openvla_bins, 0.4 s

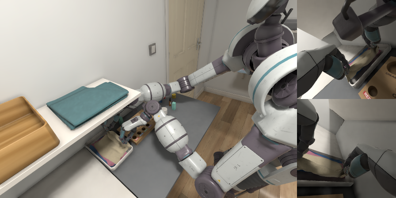R -264 193 922, -27 89 37, -83 -2 -55, 0, tips 21 54 151, 29 67 153, 6 67 153. L -131 241 828, -25 89 39, 84 -1 55, 0, tips 21 -54 150, 30 -67 153, 5 -68 153. Base. Camera 755, -9 -82 -57

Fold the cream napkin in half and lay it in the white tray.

116 131 117 123 123 136 0 128 128 128 128 128 128 128 128 128 116 131 117 120 123 137 1 128 128 128 128 128 128 128 128 128 128 128 128
